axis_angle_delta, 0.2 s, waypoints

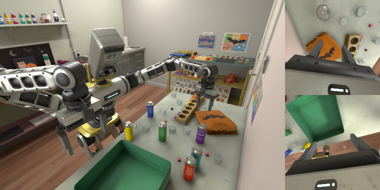R 358 -298 312, 0 0 -100, 0 -100 0, 110. L 524 314 185, 0 0 -100, -98 19 0, 62. Base. Camera 718 -447 632, -58 68 -45, 77 64 -4

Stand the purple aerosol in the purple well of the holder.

right position: 0.0 0.0 0.0; rotation: 0.77 0.63 0.02 0.1
left position: 2.0 -4.6 -0.6; rotation: -0.63 -0.77 -0.10 0.3
